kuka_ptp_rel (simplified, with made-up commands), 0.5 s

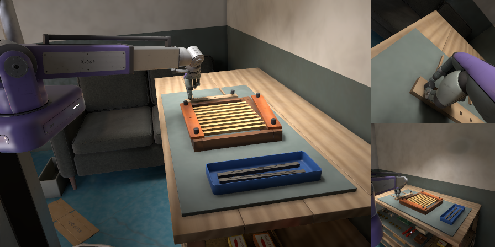R joints -47 81 180 35 -64 -70, 454 579 57, 0 0 -100, -27 96 0, 0, tips 15 37 121, 17 63 122, 7 34 83, -9 31 75, -17 31 66. Torso joints 686. Base. Camera 663 -749 521, -16 90 -41, 99 14 -7

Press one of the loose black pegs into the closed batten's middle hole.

PTP_REL {A1 -0.05, A2 0.94, A3 -1.8, A4 -0.27, A5 -0.74, A6 0.64}
SET_index({index_x 0.0, index_y -1.0, index_z -0.2})
SET_middle({middle_x 0.0, middle_y -1.8, middle_z -6.2})
SET_ring({ring_x 0.2, ring_y -1.4, ring_z -5.2})
SET_little({little_x -0.8, little_y -0.2, little_z -5.5})
